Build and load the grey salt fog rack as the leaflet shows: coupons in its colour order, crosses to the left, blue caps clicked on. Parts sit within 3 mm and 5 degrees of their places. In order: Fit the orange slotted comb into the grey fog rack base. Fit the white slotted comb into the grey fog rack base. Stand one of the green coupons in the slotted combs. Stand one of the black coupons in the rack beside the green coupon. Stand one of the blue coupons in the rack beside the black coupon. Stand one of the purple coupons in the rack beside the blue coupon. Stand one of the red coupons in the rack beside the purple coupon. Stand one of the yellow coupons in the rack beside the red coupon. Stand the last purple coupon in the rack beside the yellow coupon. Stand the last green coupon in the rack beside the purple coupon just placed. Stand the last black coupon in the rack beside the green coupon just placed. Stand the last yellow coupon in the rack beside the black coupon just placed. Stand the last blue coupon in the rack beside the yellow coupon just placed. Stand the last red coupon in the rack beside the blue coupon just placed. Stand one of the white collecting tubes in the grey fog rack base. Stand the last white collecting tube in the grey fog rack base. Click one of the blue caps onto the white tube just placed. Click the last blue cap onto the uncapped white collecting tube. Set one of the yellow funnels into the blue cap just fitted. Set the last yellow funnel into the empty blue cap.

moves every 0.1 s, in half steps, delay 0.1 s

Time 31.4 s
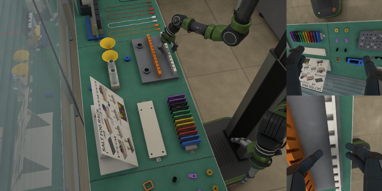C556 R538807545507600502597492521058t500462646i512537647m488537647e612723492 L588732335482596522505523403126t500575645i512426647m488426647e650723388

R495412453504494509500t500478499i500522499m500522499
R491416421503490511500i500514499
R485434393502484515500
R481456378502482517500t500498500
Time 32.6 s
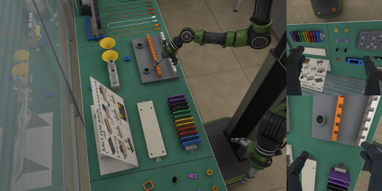C556 R528788494479598503587517546118t500432645i512567646m488567647e639720486 L588732335482596522505523403126t500575645i512426647m488426647e650723388

R514496403482496541500
R516488421480502540500
R520486437481506534500
R533498444484512523500
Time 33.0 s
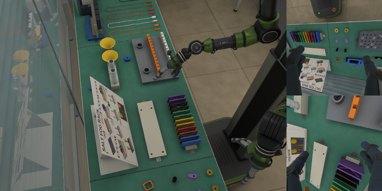C556 R529787475457590493578541547118t500432645i512567646m488567647e649717493 L588732335482596522505523403126t500575645i512426647m488426647e650723388

R544508447486516513500
R548510442488516505500
R545504437489514501500
R542498432493514494500
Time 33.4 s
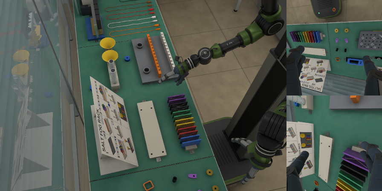C556 R535787465447584490576553537118t500432645i512567646m488567647e652714504 L588732335482596522505523403126t500575645i512426647m488426647e650723387

R540498430495516488500
R539502425501518480500
R540510421505522470500
R540516415512524460500
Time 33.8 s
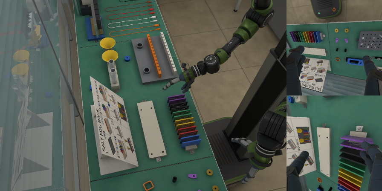C556 R542787453450586492582550528118t500432645i512567646m488567647e642715517 L588732335482596522505523403126t500575645i512426647m488426647e650723388

R540528413518526451500
R538546413522524446500
R532560421524522446500
R520566445519518455500
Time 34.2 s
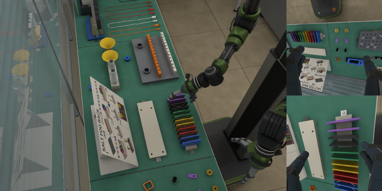C556 R549792438473596506595525518118t500432645i512567646m488567647e626721508 L588732335482596522505523403126t500575645i512426647m488426647e650723388

R510564469514512468500
R505556489507508481500
R502548499
R501542502
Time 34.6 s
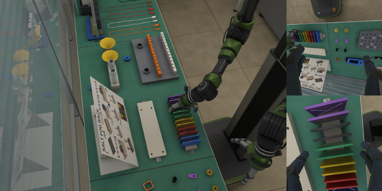C556 R552803431496598517599503511118t500432645i512567646m488567647e616723493 L588733335482596522505523403126t500575645i512426647m488426647e650723388

R501538502
hold
R500510500
hold
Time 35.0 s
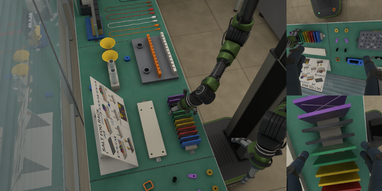C556 R552810431497598517599501510118t500432645i512567646m488567647e615723491 L588732335482596522505523403126t500575645i512426647m488426647e650723388

hold
hold
hold
Rt500502500i500499500m500502500
Rt500511500i500486502
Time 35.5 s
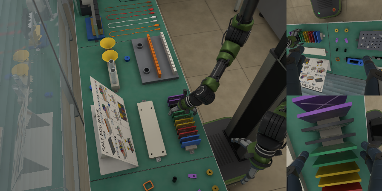C556 R552810431497598517599501510118t500432645i512567646m488567647e615723491 L588732335482596522505523403126t500575645i512426647m488426647e650723388

Ri500482502
Ri500484502
Rt500503500i500487500
Rt500505501i500484500
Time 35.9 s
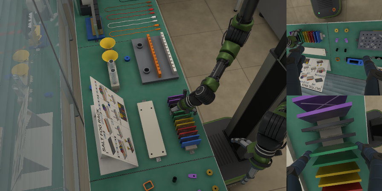C556 R552811431497598517599501510104t500441645i512554648m488569647e615723491 L588733335482596522505523403126t500575645i512426647m488426647e650723388

Rt500507501i500483500
Rt500510501
Rt500514502
Rt500516502
Rt500519502
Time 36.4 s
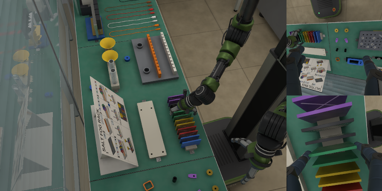C556 R552811431497599517599501510103t500440645i512552648m488569647e615723491 L588733335482596522505523403126t500575645i512426647m488426647e650723388

hold
hold
R501478502
R503454503500498502500
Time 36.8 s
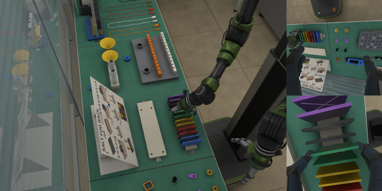C556 R552810431497599517599501510100t500444646i512555648m488569647e615723491 L588733335482596522505523403126t500575645i512426647m488426647e650723388

R501428502
R500412506500500502500
R490402524497504503500
R477402550496508507500
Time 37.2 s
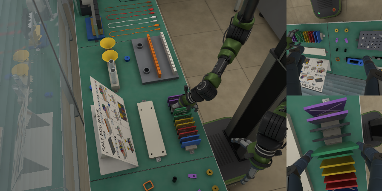C556 R552800431496599517599502511100t500445646i512556647m488569647e617723494 L588733335482596522505523403126t500575645i512426647m488426647e650723388

R458422586497508520500
R442446615499508531500
R433468634500506541500
R429480637503506546500
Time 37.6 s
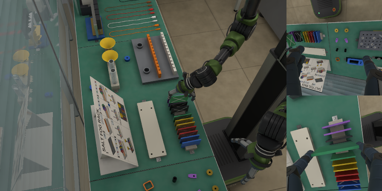C556 R545786443487598515599512506100t500445646i512556647m488569647e624722503 L588733335482596522505523403126t500575645i512426647m488426647e650723388

R426490638503506546500
R425494636505506545500
R426496638506506543500
R429496637507504539500
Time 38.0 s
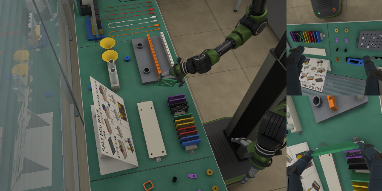C556 R532783467463592516593537502100t500445646i512556647m488569647e637719506 L588732335482596522505523403126t500575645i512426647m488426647e650723388

R435494636506504534500
R440490633505502530500
R451494636503500519500
R463502641500496508500
